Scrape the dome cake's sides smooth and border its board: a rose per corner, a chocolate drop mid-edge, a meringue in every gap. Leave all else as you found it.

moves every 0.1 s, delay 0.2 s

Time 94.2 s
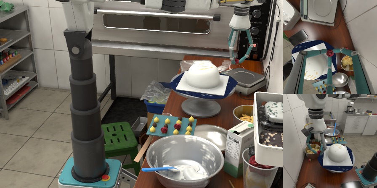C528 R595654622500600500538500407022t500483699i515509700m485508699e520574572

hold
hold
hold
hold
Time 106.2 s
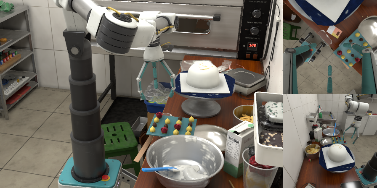C528 R509672583510599497503497400109t500439700i553531700m447531700e478583502

R495497535497494494500
R495496535497494495500
R495496536497494495500e529507531
R495496536497494495500e529505534
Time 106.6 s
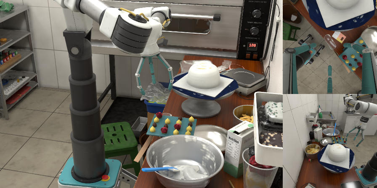C528 R508671595517598495509493401109t500439700i553531700m447531700e488587511

R495497536497494494500
R495497535497494494500
R496502532497495495500
R499509527497495496500
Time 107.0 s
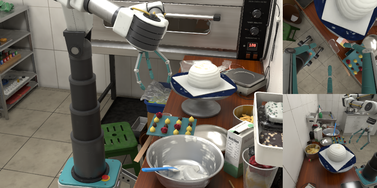C528 R507670606523597493516489402109t500439700i553531700m447531700e498589524

R502516519498497497500
R503519510
R503516504
R501510501
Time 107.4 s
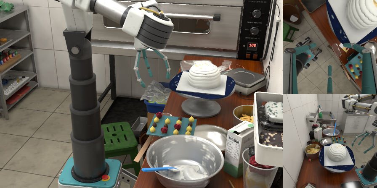C528 R507673615529595491520485403109t500439700i553531700m447531700e505593535

hold
hold
hold
hold
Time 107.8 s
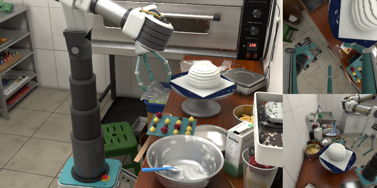C528 R508677616529595491521485403109t500439700i553531700m447531700e504595536

hold
hold
hold
hold
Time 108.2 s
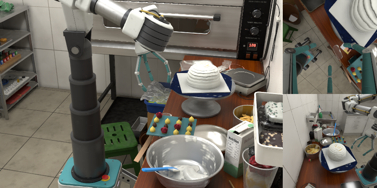C528 R508677616529595491521485403109t500439700i553531700m447531700e504595536

hold
R500499502
hold
hold
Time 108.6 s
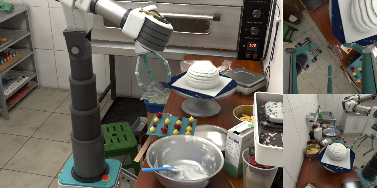C528 R508677616529595491521485403109t500439700i553531700m447531700e504595536

hold
hold
hold
hold
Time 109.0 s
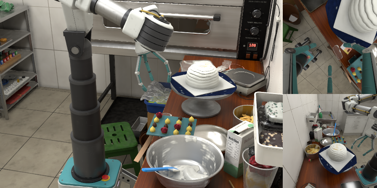C528 R508677616529595491521485403109t500439700i553531700m447531700e504595536

hold
hold
hold
hold
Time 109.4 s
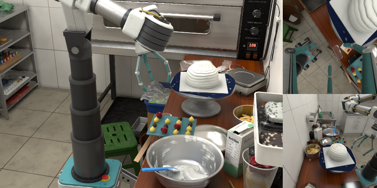C528 R508677616529595491521485403109t500439700i553531700m447531700e504595536

hold
hold
hold
hold
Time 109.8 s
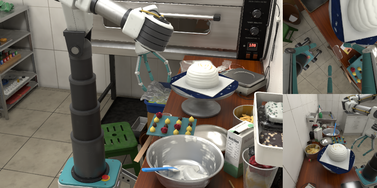C528 R508677616529595491521485403109t500439700i553531700m447531700e504595536

hold
hold
hold
hold
